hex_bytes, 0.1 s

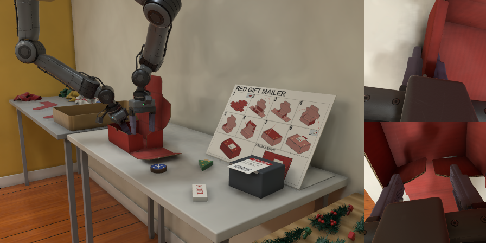R -160 304 1273, -1 100 -1, 84 1 55, 71. L -258 369 1464, 36 90 24, 55 0 -83, 13. Base. Camera 392, 0 21 98, 100 0 0

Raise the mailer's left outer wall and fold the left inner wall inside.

8008008008008008003B87F47FF817800800800BA5800800800
